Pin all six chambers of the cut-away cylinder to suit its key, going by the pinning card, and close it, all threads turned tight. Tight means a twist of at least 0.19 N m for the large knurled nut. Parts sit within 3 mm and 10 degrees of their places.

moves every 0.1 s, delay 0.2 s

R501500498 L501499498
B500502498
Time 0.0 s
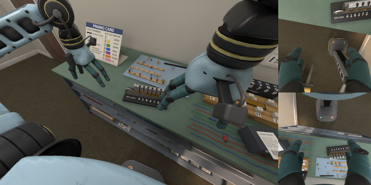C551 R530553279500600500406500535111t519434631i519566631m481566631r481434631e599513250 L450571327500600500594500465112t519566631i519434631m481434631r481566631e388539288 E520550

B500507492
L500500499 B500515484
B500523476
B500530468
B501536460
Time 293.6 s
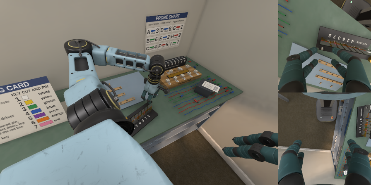C547 R557553251500600500448500586111t519434631i519566631m481566631r481434631e593513185 L516612346493600504448500415036t518526631i519474631m481474631r481526631e444547344 E559547

L500500524501443501500
L501500524501443501500
L502502525500443500500
L504502525501443500500
L505504525501443500500
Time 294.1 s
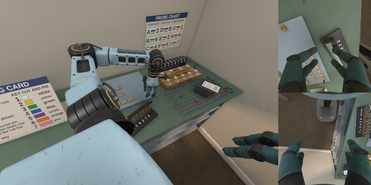C547 R557553250500600500448500586111t519434631i519566631m481566631r481434631e592513185 L516613356492600497524500403036t518526631i519474631m481474631r481526631e445551345 E559547

L506505525501443500500
L507506526501443500500
L508507528501443500500
L509508529500443500500
L509509530501443500500
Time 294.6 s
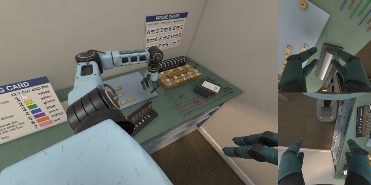C547 R557553250500600500448500586111t519434631i519566631m481566631r481434631e592513184 L519615367496600492586500449036t518526631i519474631m481474631r481526631e448559346 E559547

L509510530501444500500
L509511531501444500500
L509512532501443500500
L509513533501443500500
L509514534501443500500
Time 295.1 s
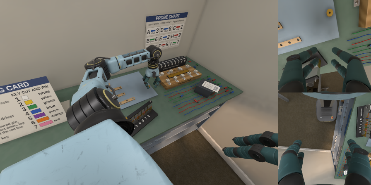C547 R557553250500600500448500586111t519434631i519566631m481566631r481434631e592513184 L522619380502600491597500524036t518526631i519474631m481474631r481526631e454568346 E559547

L508515535501443500500
L507515536501443501500
L505516536501443501500
L504518535501443501500
L503520534502443500500
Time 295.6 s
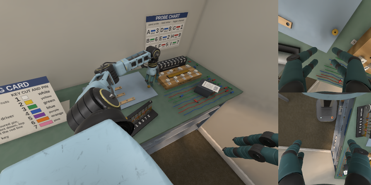C547 R553552248500600500449500586111t519434631i519566631m481566631r481434631e588513181 L523624390507600494558501581036t518526631i519474631m481474631r481526631e460574345 E559547

L502522531502444500500
L500524527502446500500
L499524519502457501500
L499521510502471501500
L499514504502485500500
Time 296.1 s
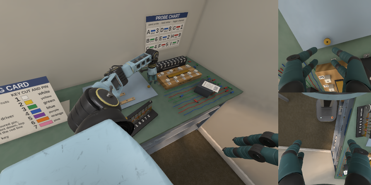C547 R553552248500600500449500586111t519434631i519566631m481566631r481434631e588513181 L524633405509600500478502598036t518526631i519474631m481474631r481526631e470578344 E559547

hold
hold
hold
L500499499500500500500
hold
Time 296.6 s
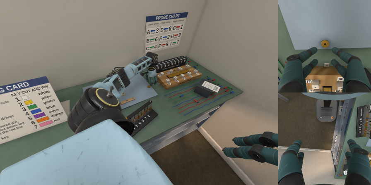C547 R553552248500600500449500586111t519434631i519566631m481566631r481434631e588513181 L524638407508600503460500592036t518526631i519474631m481474631r481526631e473579344 E559547

hold
hold
L499505498
L499511498
L499519499
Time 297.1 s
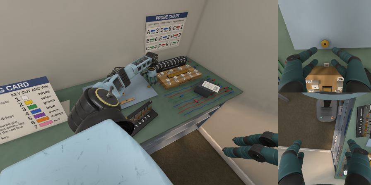C547 R553552248500600500449500586111t519434631i519566631m481566631r481434631e588513181 L524638407508600503460500592036t518526631i519474631m481474631r481526631e473579344 E559547

L499521499
L499520499
L499515498
L500509498501500500500
L499504498
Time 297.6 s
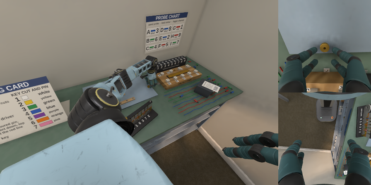C547 R553552248500600500449500586111t519434631i519566631m481566631r481434631e588513181 L524645407508600503460501592036t518526631i519474631m481474631r481526631e476581343 E559547

hold
hold
hold
Lt500494500i500505500m500506500r500495500
hold
Lm500506500r500495500
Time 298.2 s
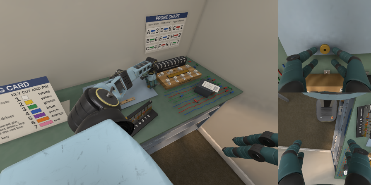C547 R557553250500600500448500586111t519434631i519566631m481566631r481434631e592513185 L526648410508600504459500591036t518526631i519474631m481474631r481526631e479582345 E559547

Lt500494500i500505500m500506500r500495500
Lt500494500i500505500r500495500
Lt500498500i500501500m500502500r500499500
Lt500490496i500513495m500514494r500486495
Li500512496m500513495r500488496
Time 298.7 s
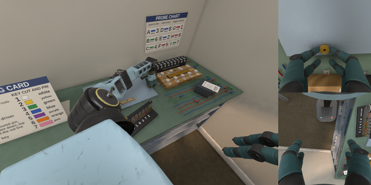C547 R557553250500600500448500586111t519434631i519566631m481566631r481434631e592513185 L526647410507600504459499591023t518520632i519481631m481483631r481519631e479582345 E559547

Lt500491497i500512496m500511496r500489496
hold
Lm500502499r500498499
Lt500493498i500510497m500501500
Lr500499500
Lt500494498i500509497m500500501
Lr500499500
L500496498t500494499i500508498r500501500
L500488498t500495499m500499500
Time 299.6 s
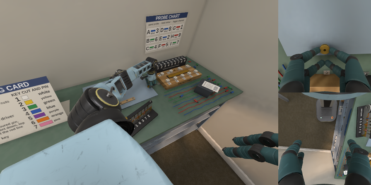C547 R557553250500600500448500586111t519434631i519566631m481566631r481434631e592513184 L526648410508600504459500591019t518518630i519482630m481494628r481508628e479582345 E559547

L500477497500498500500
L501465494500494500500t500496499i500507498m500498500r500502501e490496502
L505458483500488500500t500497499i500506498m500497500
L510456469500482500500m500497501r500503501
L514457455500478500500i500505499
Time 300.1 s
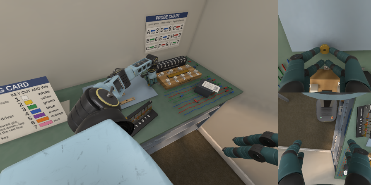C547 R553552248500600500449500586111t519434631i519566631m481566631r481434631e588513181 L524641406508600504457500590020t518518631i519482631m481492629r481510629e474580343 E559547

L516461445499476500500i500506498m500500501r500501500
L514464439499475500500t500495499i500508498m500502500r500499500
L509466436498474500500m500502499r500498499
L501466435498474500500m500502499
L491467435499474500500i500507498m500501500r500499500
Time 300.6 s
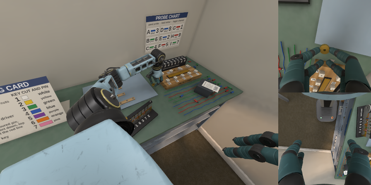C547 R553552248500600500449500586111t519434631i519566631m481566631r481434631e588513181 L529626391506600507434499575020t518518631i519482631m481490629r481511629e464580343 E559547

L482469436499475500500t500496499i500506498m500499501r500501501e465479499
L475471438498476500500t500497499i500505498m500498501r500502501e462470499
L472478443498478500500i500504499m500497501r500503501e464470497
L474489449498480500500t500498500i500503499m500497501r500503501e470484493
L479501460498484500500m500497501r500503501e479498491
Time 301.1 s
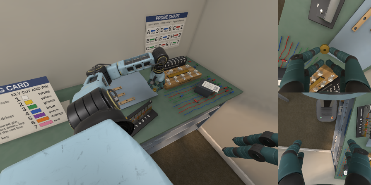C547 R553552248500600500449500586111t519434631i519566631m481566631r481434631e588513181 L525613364504599509411500545020t518518631i519482631m481491629r481511629e451575342 E559547

L486511475498488501500
L492513487
Lt500498499i500503499m500498500r500501500
L498504497i500502499r500501500
Lt500499499r500501500
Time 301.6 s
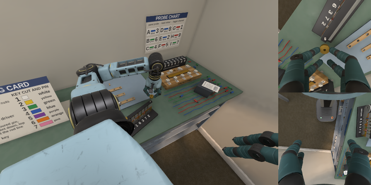C547 R557553251500600500448500586111t519434631i519566631m481566631r481434631e593513185 L522614355502600509404500528021t518519632i519481631m481488630r481514630e445572342 E559547

Lt500498499i500504499m500501500r500499500
Lt500496499i500507498m500504499r500496499
Lt500494498i500510497m500507498r500493498
L499500496t500493498i500511497
L497500493t500494498i500509497
L496500489t500495499i500507498m500500499r500500499
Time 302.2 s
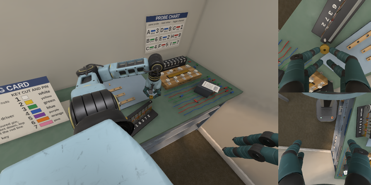C547 R557553250500600500448500586111t519434631i519566631m481566631r481434631e592513185 L521615355502600508404500527020t518518631i519482631m481489630r481513630e445573341 E559547

L495501486t500496500i500506499m500498501r500503501
L496502488t500497499i500505498m500496501r500504501
L497503491i500504499r500504502
L498503495t500498499i500503499m500496501r500503501
L499503497r500503501
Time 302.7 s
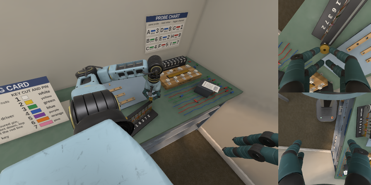C547 R557553250500600500448500586111t519434631i519566631m481566631r481434631e592513185 L520615352502600508404500527020t518518632i519482631m481492629r481510629e444574340 E559547

L499504498t500497499i500506498m500500501r500501500
L499504499t500496499i500507498m500502499r500498499
L499504499i500508498m500503499r500497499
L499504499
L500503498i500507498
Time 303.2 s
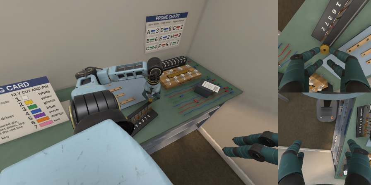C547 R557553250500600500448500586111t519434631i519566631m481566631r481434631e592513185 L520617350502600508404500527020t518518631i519481631m481489630r481513630e444575339 E559547

L500502498i500506498
Lm500499500r500501500
Lt500497499i500505498
hold
Li500505499
L499500499t500496499i500507498m500501500r500499500
Lt500494498i500508497m500503499r500497499
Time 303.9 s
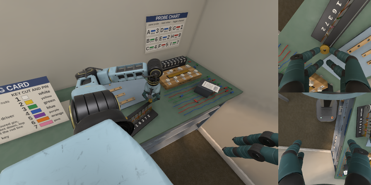C547 R557553251500600500448500586111t519434631i519566631m481566631r481434631e593513185 L520619350502600508404500527020t518518631i519482631m481490629r481512629e444576339 E559547

hold
Lt500495499i500508498
L500500498500506499500t500492498i500513496m500505498r500495498
L502500498500517499500t500490497i500516494m500508497r500492497
L504500496500535499500
L506500494500553500500t500491497i500514495m500504498r500496498
L507500491501567500500t500492498i500513496m500502499r500498499
L506500489501574500500t500493498i500512496m500501499
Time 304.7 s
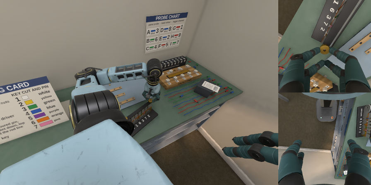C547 R557553251500600500448500586111t519434631i519566631m481566631r481434631e593513185 L520619350504600507409501542019t518517631i519482630m481495628r481507628e443575339 E559547

L504500488500577499500i500511497r500499500
L502500487500578499500t500494498m500501500
L500500487500578500500i500510497m500501500
L497500487500578500500r500499500
L495500488500578500500
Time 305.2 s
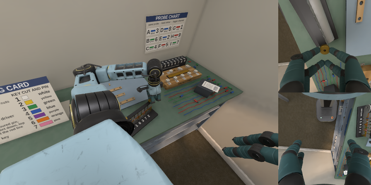C547 R557553250500600500448500586111t519434631i519566631m481566631r481434631e592513185 L523619347508600502473500596019t518518631i519482631m481494628r481508628e442571340 E559547

L493500489500578500500
L491500491500578499500i500509497m500501500r500500499
L489500493500578500500
L488500495500578500500m500500499
L488500498500578500500i500510497r500499500
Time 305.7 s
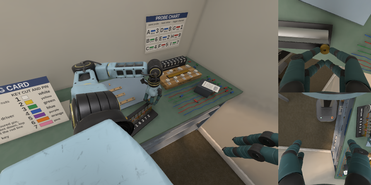C547 R557553251500600500448500586111t519434631i519566631m481566631r481434631e592513185 L521619342505600493579501562019t518518631i519482631m481494628r481508628e442568341 E559547

L488500500500578500500m500501499
L488500502500578500500t500492498i500512496m500503499r500497499
L489500505500578500500i500513495r500497499
L491500507500578500500
L493500508500578501500i500512496
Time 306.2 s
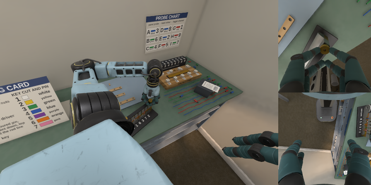C547 R557553251500600500448500586111t519434631i519566631m481566631r481434631e593513185 L517619342497600492596500471019t518518631i519482631m481493628r481508628e442566342 E559547

L495499509500579501500t500493498i500511496m500501500r500499500
L497500510500579501500i500510497
L500500510500578500500t500494498m500499500r500501500
L502500509500578500500i500509497
L505499509500578500500t500495498
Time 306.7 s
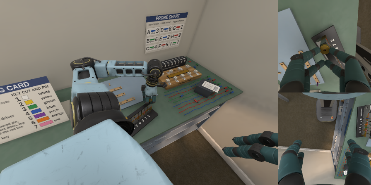C547 R557553251500600500448500586111t519434631i519566631m481566631r481434631e593513185 L514619345492600499520500402019t518518631i519482631m481494628r481508628e442564342 E559547

L507499507501578500500e500495501
L508499506501578500500t500494498i500511496m500502499r500498499e500493501
L508499503501566500500t500492498i500513495m500504499r500496499e498497500
L505499501500543500500t500491497i500514494m500505498r500495498e500499500
Li500515494e499499500
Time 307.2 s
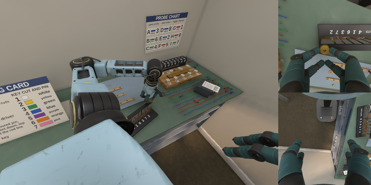C547 R557553250500600500448500586111t519434631i519566631m481566631r481434631e593513184 L516619349495600506424500435020t518518631i519482631m481493628r481509628e442563342 E559547

Lt500492498i500513495m500503499r500497499
hold
hold
Lt500493498i500512496m500501499r500498499
Lt500496499i500506498m500501500r500499500
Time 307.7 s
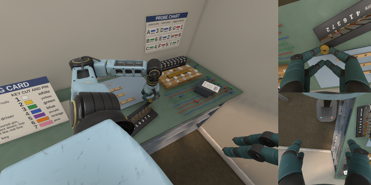C547 R557553250500600500448500586111t519434631i519566631m481566631r481434631e592513184 L517619350499600508402500478019t518518631i519482631m481494628r481508628e442563342 E559547

Lt500500499i500501500m500501500r500500499
Lt500502500i500498500m500498500r500502500
Lt500504500i500496500m500496500r500504500
Lt500506500i500494500m500489501r500510501
Lt500504500m500487502r500511502
Lt500501500i500499500m500489502r500510502
Lm500493502r500506502
L499499499501494500500m500496501r500504501
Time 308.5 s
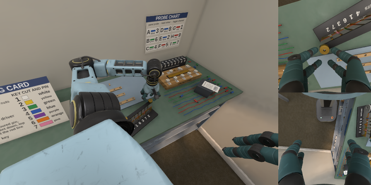C547 R557553250500600500448500586111t519434631i519566631m481566631r481434631e593513185 L517619350499600508402500478032t518524631i519476631m481483629r481518629e442563342 E559547

L497498498501482500500m500497501
L495498496500464500500
L492498494500445500500
L492499492500432500500
L492499490500424500500
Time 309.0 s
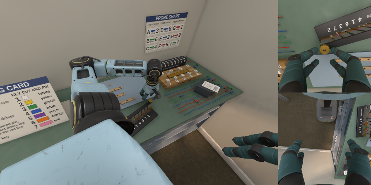C547 R557553250500600500448500586111t519434631i519566631m481566631r481434631e592513185 L516619350497600508410500456030t518523631i519477631m481477631r481522631e442563342 E559547

L494499488500421500500
L496499488500420500500
L498499487500420500500
L501499487500420500500e502499501
L503499487500419500500e502499501
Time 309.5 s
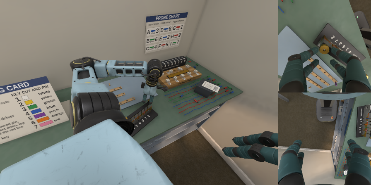C547 R557553250500600500448500586111t519434631i519566631m481566631r481434631e593513185 L514618346492600502481500402030t518523631i519477631m481477631r481523631e442564342 E559547

L506500489500419500500
L508500491500419500500
L509499493500420500500
L510499495500420500500
L511499497500420499500
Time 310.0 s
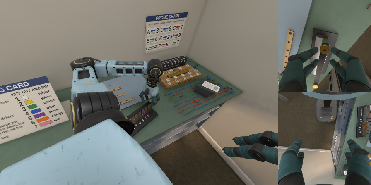C547 R557552250500600500448500586111t519434631i519566631m481566631r481434631e592513185 L516618342495600493586501448030t518523631i519477631m481477631r481523631e442564342 E559547

L511499500500419499500
L511499502500419499500
L509499504499419500500e501504499
L508499506499420500500
L506499508500420500500
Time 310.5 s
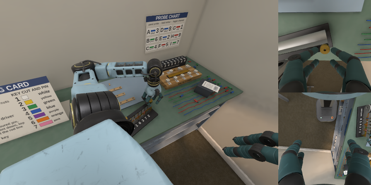C547 R557552250500600500448500586111t519434631i519566631m481566631r481434631e592513185 L521618342504600493585500553030t518523631i519477631m481477631r481523631e442567341 E559547

L504500510500420500500
L501500510500420500500
L498500510500419500500
L495499510500419500500
L493500509500419500500
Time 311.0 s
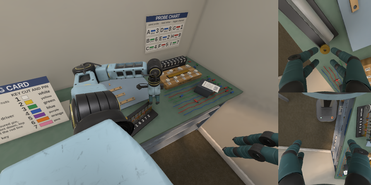C547 R557553251500600500448500586111t519434631i519566631m481566631r481434631e592513185 L523618346508600500491501600030t518523631i519477631m481477631r481523631e442570341 E559547

L493500506501433500500
L496500503501456500500
hold
L499500499
hold
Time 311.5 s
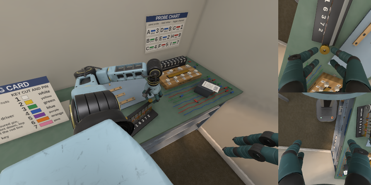C547 R557553250500600500448500586111t519434631i519566631m481566631r481434631e592513185 L521619349505600507416500554030t518523631i519477631m481477631r481523631e443574339 E559547

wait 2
Lt500495500i500505500m500505500r500496500
hold
Lt500495500i500505500m500505500r500496500
Lt501500500i500505500m500504500r500496500
Lt500497499i500504499m500505499r500497499
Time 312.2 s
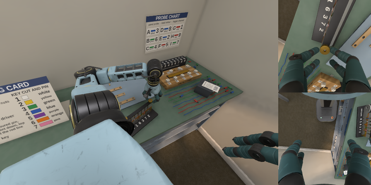C547 R557553251500600500448500586111t519434631i519566631m481566631r481434631e592513185 L521619349504600507414500551024t518520631i519480631m481480631r481520631e443574339 E559547

Lt500489496i500515494m500515494r500486495
Lt500483493i500524489m500523489r500478490
Lt500483493i500524489
L500499498500507500500m500511495r500489495
L502498497500519500500t500485495i500522491m500509496r500491496
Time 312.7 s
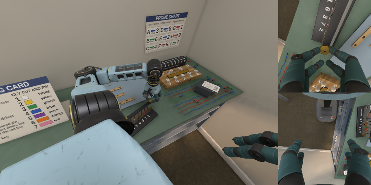C547 R557553250500600500448500586111t519434631i519566631m481566631r481434631e592513185 L521619349504600507414500551019t518518631i519483631m481491628r481511628e443574339 E559547

L503498495500536500500t500486496i500520492m500507497r500492497
L505499492500555500500t500487496i500519492r500493497
L505499490500569500500t500488496i500518493m500505498r500494498
L504499488500577500500t500490496i500516494m500503498r500497498
L501499487500580500500t500491497i500514495m500502499r500498499
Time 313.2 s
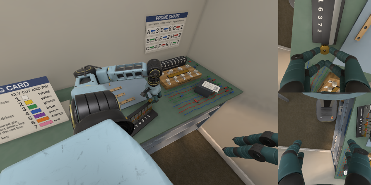C547 R557553250500600500448500586111t519434631i519566631m481566631r481434631e593513184 L522619349506600505435500576018t519517631i519483631m481495627r481507627e443573340 E559547

L499499487500581499500i500513496m500501500r500499500
L496499487500581500500t500492497i500512496m500501500r500499500
L494499488500581500500m500501500r500499500
L491499489500581500500t500492498m500500499r500500499
L490499491500582500500t500493498i501511496r500501500
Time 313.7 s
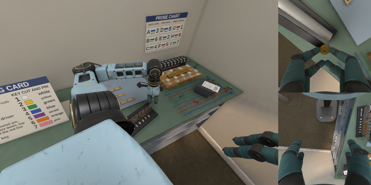C547 R557553250500600500448500586111t519434631i519566631m481566631r481434631e592513184 L523619344507600497536501593019t519518631i519482631m481494628r481508628e442569341 E559547

L488499494500582500500i501511496m500499500
L487499496500582500500i501511496m500501500r500499500
L487499499500581500500t500492498i501512496
L488499502500581500500t500491497i501513495r500498499
L489499504500581500500i501512495
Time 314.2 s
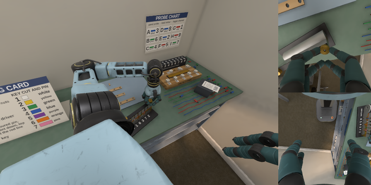C547 R557553250500600500448500586111t519434631i519566631m481566631r481434631e592513184 L519619341500600492600501509019t519518631i519482631m481493627r481509628e442566341 E559547

L490499506500581500500i501512496r500499500e500491502
L492499508500581500500
L494499510500582500500t500493498i501512496
L497499510500582500500i501511496
L499499510501582500500i501511496m500499500r500500499
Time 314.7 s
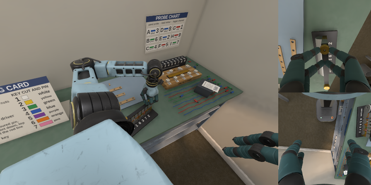C547 R557553250500600500448500586111t519434631i519566631m481566631r481434631e592513185 L515619343493600495561500421019t519518631i519482631m481494628r481508628e442564342 E559547

L502499510501581500500i501511496r500501500
L505499509501581500500i501511496
L507499508501581500500t499493498i501511496m500501500
L509499506501582500500i502512496r500499500
L508499504501568500500i502512496
